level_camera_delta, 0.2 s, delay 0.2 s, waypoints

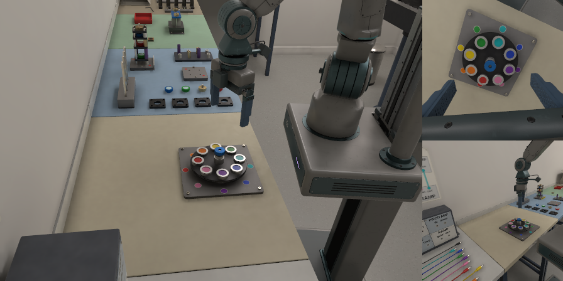R 67 445 756, 1 100 -1, 58 -1 -82, 110. Base. Camera 1490, 3 58 81, 100 -5 0

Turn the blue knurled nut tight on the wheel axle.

done
